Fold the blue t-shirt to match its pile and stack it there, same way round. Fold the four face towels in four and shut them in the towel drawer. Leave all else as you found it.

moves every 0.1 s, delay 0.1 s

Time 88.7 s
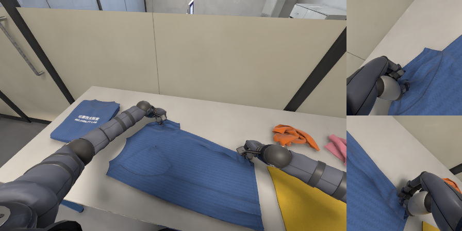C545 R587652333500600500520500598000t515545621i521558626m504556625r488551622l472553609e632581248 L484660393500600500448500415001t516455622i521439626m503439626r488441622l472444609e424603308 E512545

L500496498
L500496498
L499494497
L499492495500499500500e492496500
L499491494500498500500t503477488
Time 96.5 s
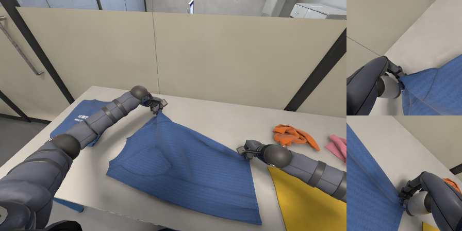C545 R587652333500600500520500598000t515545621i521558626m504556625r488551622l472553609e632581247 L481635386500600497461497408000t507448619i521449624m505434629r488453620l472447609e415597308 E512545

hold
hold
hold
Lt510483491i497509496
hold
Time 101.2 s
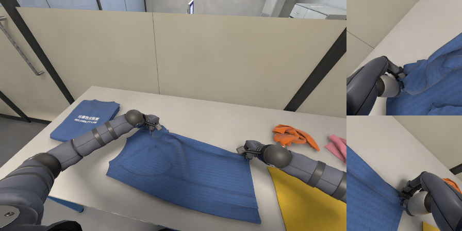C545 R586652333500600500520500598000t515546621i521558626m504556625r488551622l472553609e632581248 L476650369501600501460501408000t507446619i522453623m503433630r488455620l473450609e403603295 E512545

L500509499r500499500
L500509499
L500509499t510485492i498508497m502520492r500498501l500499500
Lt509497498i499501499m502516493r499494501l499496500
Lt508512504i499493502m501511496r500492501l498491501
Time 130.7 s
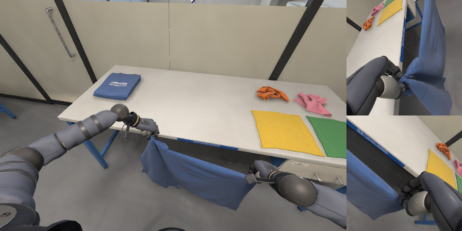C545 R584649307500600500520500598000t515546621i521558626m504556625r488551622l472553609e637576231 L474648355500600501403500477000t514455623i516441626m503444626r487451622l472449610e395594295 E512545

hold
hold
hold
hold
hold
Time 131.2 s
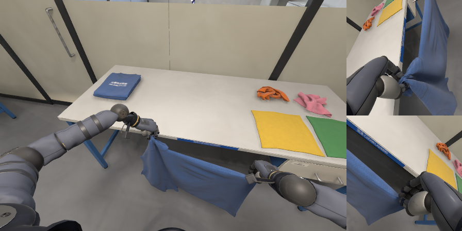C545 R584649307500600500520500598000t515546621i521558626m504556625r488551622l472553609e637576231 L474648355500600501403500477000t514455623i516441626m503444626r487451622l472449610e395594295 E512545

hold
hold
hold
hold
hold
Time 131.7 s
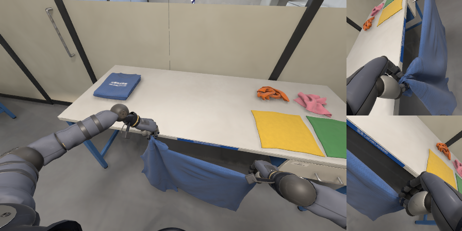C545 R584649307500600500520500598000t515546621i521558626m504556625r488551622l472553609e637576231 L474648355500600501403500477000t514455623i516441626m503444626r487451622l472449610e395594295 E512545

hold
hold
hold
hold
hold
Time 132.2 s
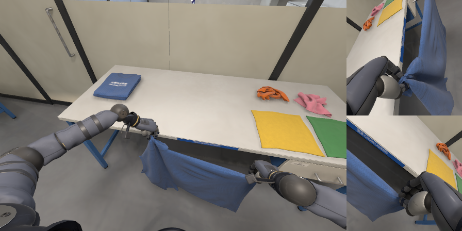C545 R584649307500600500520500598000t515546621i521558626m504556625r488551622l472553609e637576231 L474648355500600501403500477000t514455623i516441626m503444626r487451622l472449610e395594295 E512545

hold
hold
hold
hold
hold
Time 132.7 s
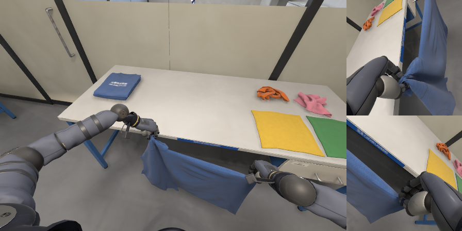C545 R584649307500600500520500598000t515546621i521558626m504556625r488551622l472553609e637576231 L474648355500600501403500477000t514455623i516441626m503444626r487451622l472449610e395594295 E512545

hold
hold
hold
hold
hold
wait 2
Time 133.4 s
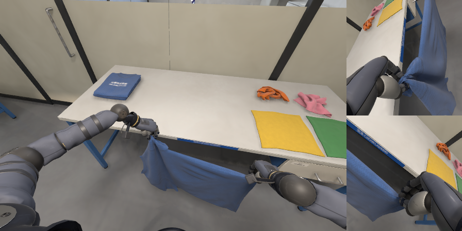C545 R584649307500600500520500598000t515546621i521558626m504556625r488551622l472553609e637576231 L474648355500600501403500477000t514455623i516441626m503444626r487451622l472449610e395594295 E512545

hold
R501500503 L500499501
R502500506 L500498502
R504499510 L500497504
R505499513 L500496506
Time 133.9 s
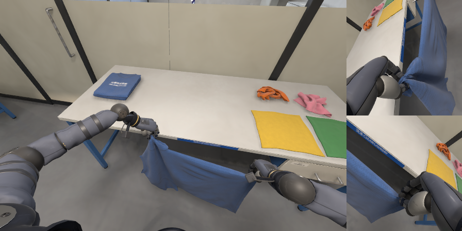C545 R584649308500600500520500598000t515546621i521558626m504556625r488551622l472553609e637576232 L474647356500600501403500477000t514455623i516441626m503444626r487451622l472449610e395594296 E512545

R507500516 L501494508
R508500518 L501493510
R508499520 L501494511
R507499521 L501495511
R507500521 L501495513
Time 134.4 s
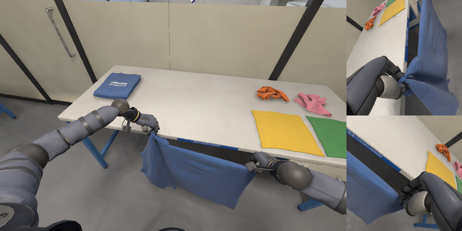C545 R588649318500600500520500598000t515546621i521558626m504556625r488551622l472553609e636577236 L474645360500600500403500477000t514455623i516441626m503444626r487451622l472449610e397594298 E512545

R507500521 L502496514
R507500520 L502498514
R505499521 L503498515
R505499521 L503499516
R505500521 L503499517501500500500
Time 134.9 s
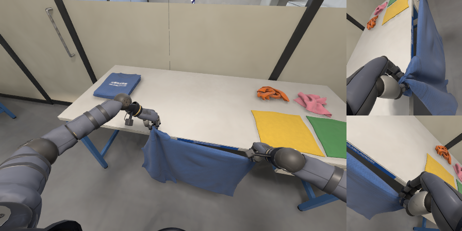C545 R591649329500600500520500598000t515546621i521558626m504556625r488551622l472553609e634579243 L475643368500600500403501477000t514455623i516441626m503444626r487451622l472449610e402594303 E512545

R505501521 L504499518502500500500
R504500521 L504499519503500500500
R504500521 L504500520504500500500
R504500520 L504500520505500499500
R504501519 L504500520506500499500
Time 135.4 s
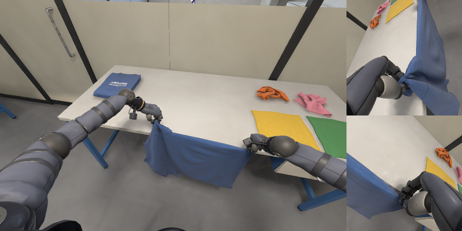C545 R594649341500600500520500598000t515546621i521558626m504556625r488551622l472553609e631580251 L477643378500600504403501477000t514455623i516441626m503444626r487451622l472449610e410594308 E512545

R504501518 L503501520506500499500
R504501517 L504501520507500499500
R503501517 L504501520507500499500
R503501516 L504501521507500498500
R503502515 L504501521507500498500
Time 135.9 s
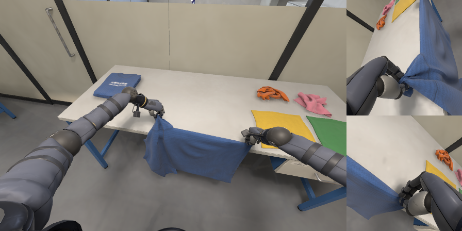C545 R596650351500600500520500598000t515546621i521558626m504556625r488551622l472553609e628582258 L479644390502599516403506478000t514455623i516442626m503444626r487451622l472449610e416594311 E512545

R503502515 L504502520507500499500
R503501514 L504502519507500499500
R503501513 L504502520508500498500
R503501513 L504502520508500498500
R502501511 L503503517506499499500
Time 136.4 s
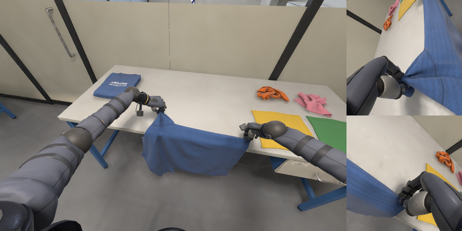C545 R598651359500600500520500598000t515546621i521558626m504556625r488551622l472553609e624583263 L482645402506596529403512479000t514455623i516442626m503445626r487451622l472449610e424595314 E512545

R502501508 L503502514505499499500
R502501506 L502501510504500499500
R501500504 L501501507503500499500
R500500502 L501501504502500500500
hold
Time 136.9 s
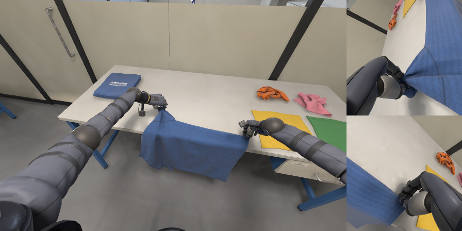C545 R598652364500600500520500598000t515546621i521558626m504556625r488551622l472553609e622583267 L483646409508593537403516480000t514455623i516442626m503445626r487451622l472449610e430595316 E512545

hold
hold
hold
hold
R501501502
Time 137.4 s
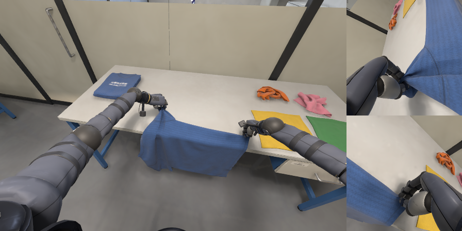C545 R598652364500600500520500598000t515546621i521558626m504556625r488551622l472553609e622583267 L483646410507592537403516480000t514455623i516442626m503445626r487451622l472449610e430595316 E512545

hold
R500500502
hold
hold
hold
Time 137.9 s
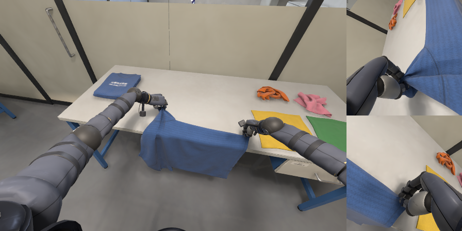C545 R599652365500600500520500598000t515546621i521558626m504556625r488551622l472553609e621583267 L483646410507593537403516480000t514455623i516442626m503445626r487451622l472449610e430595316 E512545

hold
hold
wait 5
B501500500
B505500500
R500500500 B514500500
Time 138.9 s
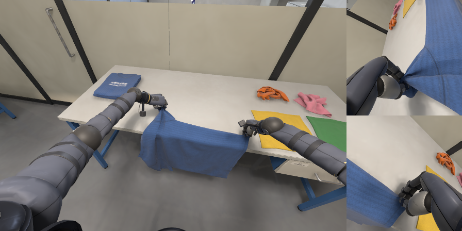C545 R599652365500600500520500598000t515546621i521558626m504556625r488551622l472553609e621583267 L483646410507592537403516480000t514455623i516442626m503445626r487451622l472449610e430595316 E512545

B524500500
B533500500
B541500500
B548500500
B554500500
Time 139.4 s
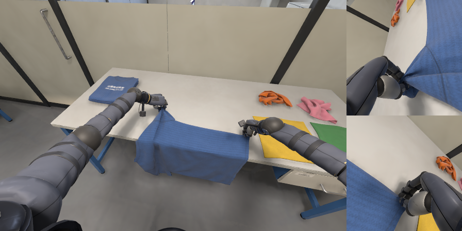C545 R599652365500600500520500598000t515546621i521558626m504556625r488551622l472553609e621583265 L483646410507592537403516480000t514455623i516442626m503445626r487451622l472449610e430595314 E512545

B559500501
B563500501
B565500500
B566500500
B565500500
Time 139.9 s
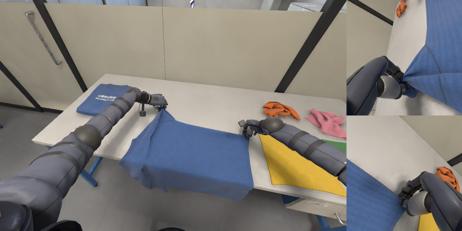C545 R599652365500600500520500598000t515546621i521558626m504556625r488551622l472553609e621583264 L483646410507593537403516480000t514455623i516442626m503445626r487451622l472449610e430595312 E512545

B564500501
B560500501
B556500500
B550500500
B543500500
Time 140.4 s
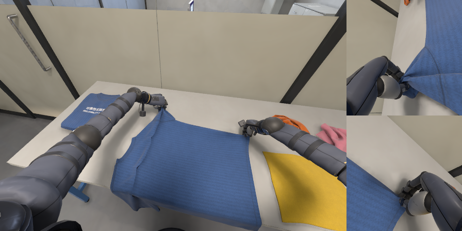C545 R599652364500600500520500598000t515546621i521558626m504556625r488551622l472553609e621583264 L483646409507593537403516480000t514455623i516442626m503445626r487451622l472449610e430595313 E512545

B535500500
B526500500
B517500500
B508500500
hold
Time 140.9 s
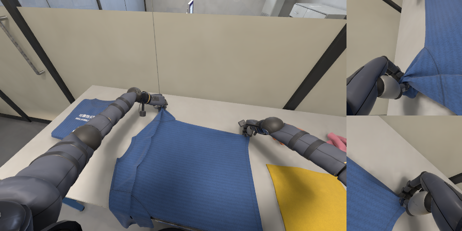C545 R598652364500600500520500598000t515546621i521558626m504556625r488551622l472553609e621583266 L483647409507593537403516480000t514455623i516442626m503445626r487451622l472449610e430595315 E512545

hold
hold
hold
hold
hold
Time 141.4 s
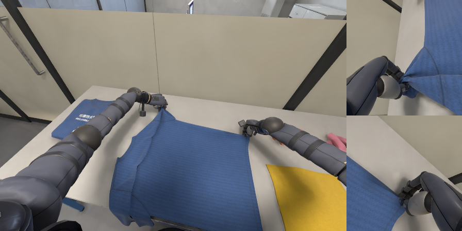C545 R599652365500600500520500598000t515546621i521558626m504556625r488551622l472553609e621583267 L483646410507593537403516480000t514455623i516442626m503445626r487451622l472449610e430595316 E512545

hold
hold
hold
hold
hold
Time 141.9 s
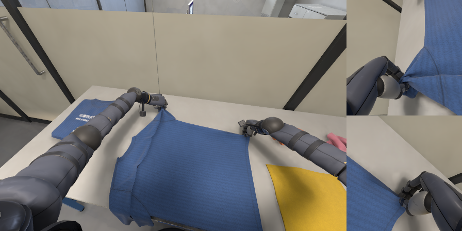C545 R599652365500600500520500598000t515546621i521558626m504556625r488551622l472553609e621583267 L483646410507593537403516480000t514455623i516442626m503445626r487451622l472449610e430595316 E512545

hold
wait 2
L500499500
R500499500e501502500 Le498503500
Re502505499 Le496506501
Re503507499 Le495509501
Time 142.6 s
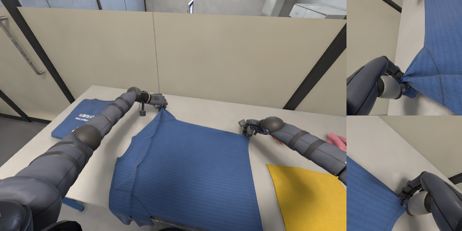C545 R599651365500600500520500598000t515546621i521558626m504556625r488551622l472553609e622582267 L483645410507593537403516480000t514455623i516442626m503445626r487451622l472449610e430594316 E512545

Re504508499 Le494510501
Re504509499 Le494512501
Re504511499 Le494512502
Re504511499 Le494513502
Re504512499 Le495513502
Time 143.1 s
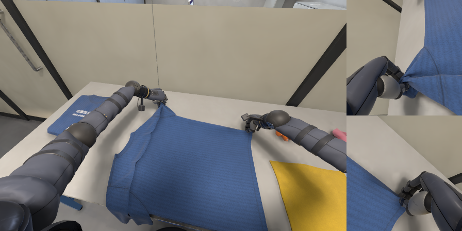C545 R599642365500600500520500598000t515546621i521558626m504556625r488551622l472553609e623578267 L483636410507592537403516480000t514455623i516442626m503445626r487451622l472449610e427591317 E512545

Re503512499 Le495513502
Re503511500 Le496512502
Re503511500 Le496511502
Re502510500 Le497510502
Re502508500 Le498509502
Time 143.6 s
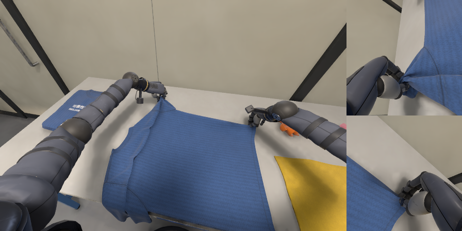C545 R599631365500600500520500598000t515546621i521558626m504556625r488551622l472553609e625574266 L483625410507592537403516480000t514455623i516442626m503445626r487451622l472449610e424587318 E512545

R500500500e501506500 L500500500e498507501
Re501505500 Le499504501
L500500500
hold
hold
hold
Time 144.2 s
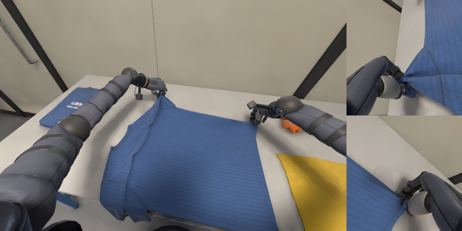C545 R599627365500600500520500598000t515546621i521558626m504556625r488551622l472553609e626573266 L483621410507592537403516480000t514455623i516442626m503445626r487451622l472449610e423586318 E512545

hold
R501501502 L501501501501500500500
R502501504 L502501503
R503501506 L502501505502500499500
R504501508 L503501507504500499500
R506502510 L504503509504500499500
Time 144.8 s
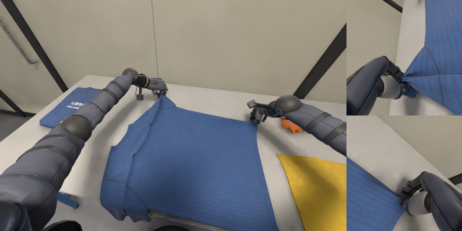C545 R600627367500600500520500598000t515546621i521558626m504556625r488551622l472553609e625573267 L484621411508591540403517480000t514455623i516442626m503445626r487451622l472449610e425586319 E512545

R507502512 L506503510505500499500
R507502513 L507502511505500499500
R507501513 L506503511505500499500
R508501513 L506502511505500499500
R507502513 L505502511505500499500
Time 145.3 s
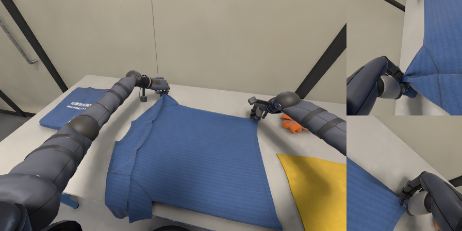C545 R603628373500600500520500598000t515546621i521558626m504556625r488551622l472553609e622573272 L487623418510587548404520482000t514455623i516442626m503445626r487451622l472449610e430587320 E512545

R507502513 L506502512506500499500
R507502513 L506503511506500499500
R507502513 L506503511505500499500
R507502512 L506502511505500499500
R506501511 L506501509505500499500
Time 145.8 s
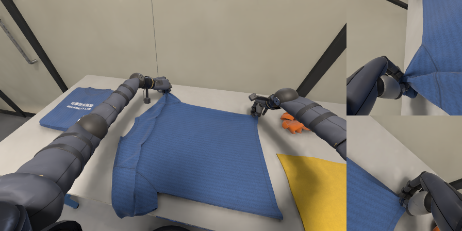C545 R607630381500600500520500598000t515546621i521558626m504556625r488551622l472553609e617574277 L491624424511582556404524484000t514455623i516442626m503445626r487451622l472449610e437587321 E512545

R505501509 L504502507504500499500
R504501506 L502501506
R503500504 L502501504502500500500
R501500503
hold
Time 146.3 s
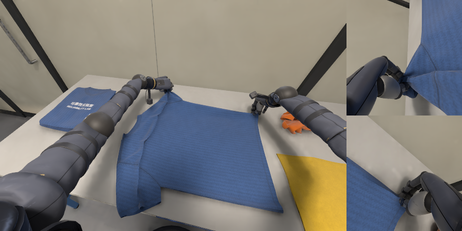C545 R609630385500600500520500598000t515546621i521558626m504556625r488551622l472553609e613574281 L493625428512579560404526486000t514455623i516442626m503445626r487451622l472449610e442586322 E512545

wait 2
L500500500
hold
R500499498 L500497498499500500500
R500497497 L499494496
R499496496 L498491492498500500500
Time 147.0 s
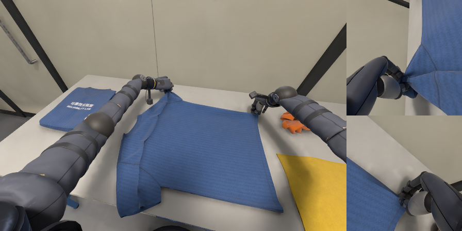C545 R609630384500600500520500598000t515546621i521558626m504556625r488551622l472553609e613574281 L493624427512579560404526486000t514455623i516442626m503445626r487451622l472449610e442586322 E512545

R498495495 L499488489497500500500
R498494493 L498486487497500500500
R498494491 L498484484497500500500
R498495490 L497485481496500501500
R498496490 L496487480496500501500
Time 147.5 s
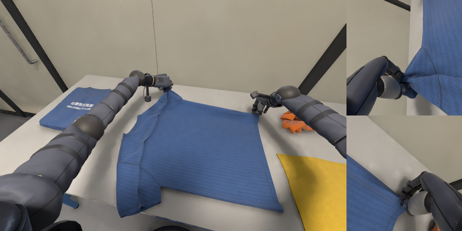C545 R608628381500600500520500598000t515546621i521558626m504556625r488551622l472553609e617573278 L492618421512582557404525484000t514455623i516442626m503445626r487451622l472449610e432588320 E512545

R498496490 L496488480496500501500
R498496490 L497488480496500501500e480496496
R497497490 L497489479496500501500
R498497490 L496490479496500500500
R498497490 L496491479496500500500
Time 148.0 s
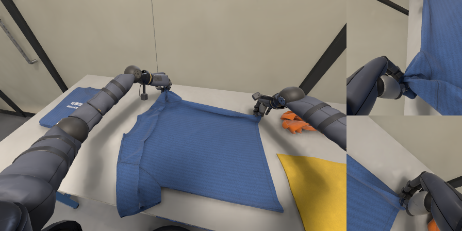C545 R607625376500600500520500598000t515546621i521558626m504556625r488551622l472553609e621572273 L490611410510586551404521482000t514455623i516442626m503445625r487451622l472449610e421587317 E512545

R498498490 L496492478496500501500
R497499489 L496495477495501501500
R498499489 L495497478495501501500
R498500490 L495499478495500501500
R498501490 L496501477496500500500
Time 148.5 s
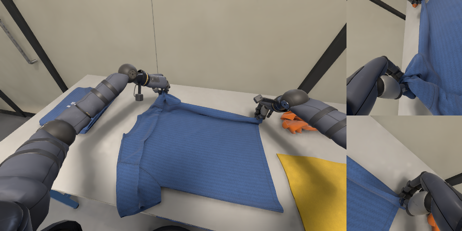C545 R606624370500600500520500598000t515546621i521558626m504556625r488551622l472553609e624571269 L487608397509590544404518481000t514455623i516442626m503445625r487451622l472449610e413586314 E512545

R498501489 L495504478496500500500
R497502490 L495505478496500501500
R498503490 L496506478495500501500
R498503490 L496508479495500501500
R499503491 L496509479496500501500
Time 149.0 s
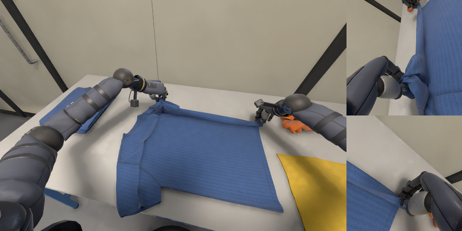C545 R605625365500600500520500598000t515546621i521558626m504556625r488551622l472553609e627572265 L485610385507593536403516479000t514455623i516442626m503445625r487451622l472449610e405587309 E512545

R499504491 L495510479496500501500
R498505491 L495511480496500501500
R498505491 L496512481496500501500
R499506492 L496514482497500500500
R499507492 L496515483497500500500
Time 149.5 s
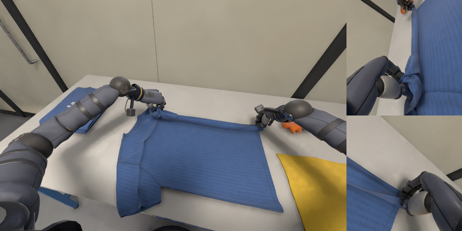C545 R604628360500600500520500598000t515546621i521558626m504556625r488551622l472553609e629572261 L483616373506595530403512478000t514455623i516442626m503445625r487451622l472449610e400589304 E512545

R499507493 L496517484497501500500
R499508493 L496517486497500501500
R499508494 L497516488498500501500e493500493
R500506496 L498514490498500500500
R500504498 L498510493
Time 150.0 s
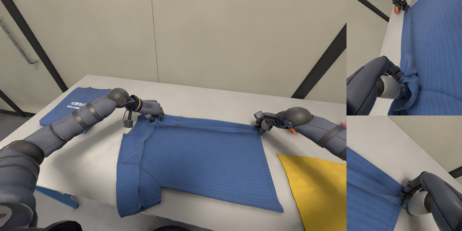C545 R604632356500600500520500598000t515546621i521558626m504556625r488551622l472553609e630574258 L481625365505597525403511478000t514455623i516442626m503445625r487451622l472449610e395590299 E512545

R499503498 L499507496499500500500
L499504498
hold
hold
R500500500
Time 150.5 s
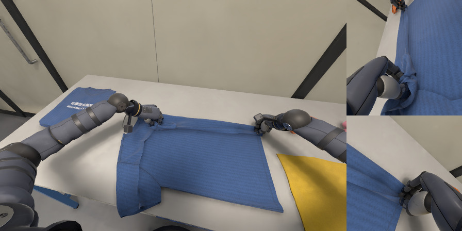C545 R603633355500600500520500598000t515546621i521558626m504556625r488551622l472553609e630574257 L480629363505597524403510477000t514455623i516442626m503445625r487451622l472449610e394591297 E512545

hold
Lt503481491i503518494m501507497r500498500l500498500
Lt502496498i504509497m501502499r500495500l500495500
Lt500507501i504502499m501498500r500493500l502496499
Lt499508501r500494500l500493500
L500500499t499508501m500497500
Lt499507501i501497500m500496500r500495500l499494500
Lt500503501
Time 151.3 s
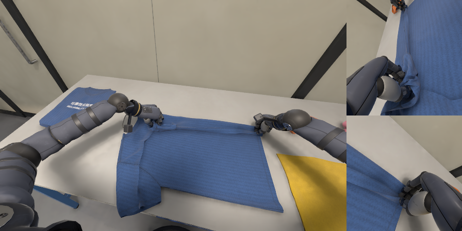C545 R603633355500600500520500598000t515546621i521558626m504556625r488551622l472553609e630574257 L480629363505597524403510478005t515463624i521443625m504443625r487443622l473441609e394591297 E512545

Lt500501500i500497500
hold
Lt500503500i499497500m500497500r500497500l500497500
Lt500503500
L499499499m500498500
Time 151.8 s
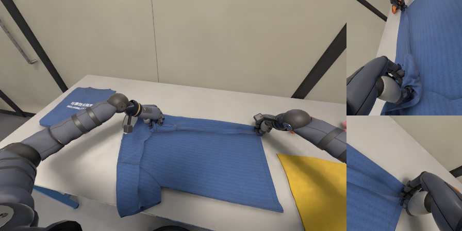C545 R603633355500600500520500598000t515546621i521558626m504556625r488551622l472553609e630574257 L480629363505597524403510478014t515468624i521438625m504438625r487438622l472436609e394591297 E512545

hold
Lt500503500i500497500m500497500r500497500l500497500
hold
hold
hold
